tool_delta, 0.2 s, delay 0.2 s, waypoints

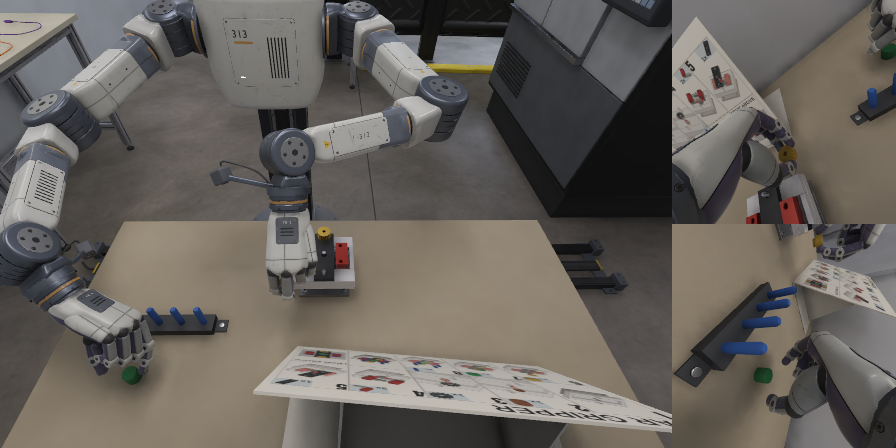R -333 561 196, 2 82 -57, 100 0 2, 31, tips 15 14 124, 15 78 125, 6 43 74, -10 40 66, -21 39 60. L -81 508 322, 0 100 0, -5 0 100, 17, tips 15 -29 124, 25 -60 125, 6 -62 125, -10 -41 57, -22 -41 51. Camera 607, 1 74 67, 100 -1 0

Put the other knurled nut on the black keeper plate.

R503501503500500500492t500506500i501492500m500500501r500500500l500500500 L440528469500499470485t503473489i497514495m500513494r499498499l501501500
